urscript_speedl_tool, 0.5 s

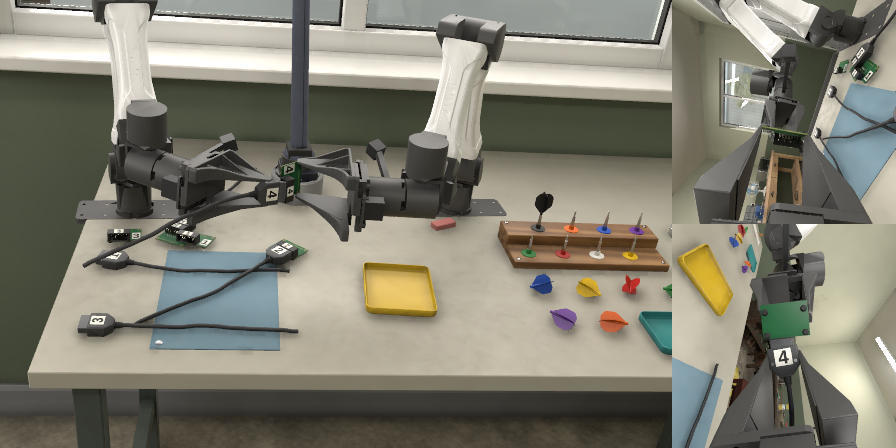R -64 527 1033, 90 3 -43, 6 -100 6, 36. L -6 521 1068, -100 0 -4, 0 100 0, 54. Camera 1500, 4 49 87, 100 -8 0

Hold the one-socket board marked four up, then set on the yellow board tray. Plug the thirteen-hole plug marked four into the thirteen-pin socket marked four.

speedl(in_tool([0.004, -0.007, 0.010, -0.07, 0.13, 0.15]), a=5) # right
rq_move(167) # right
speedl(in_tool([-0.007, 0.003, -0.007, 0.01, 0.15, -0.01]), a=5) # left
rq_move(106) # left
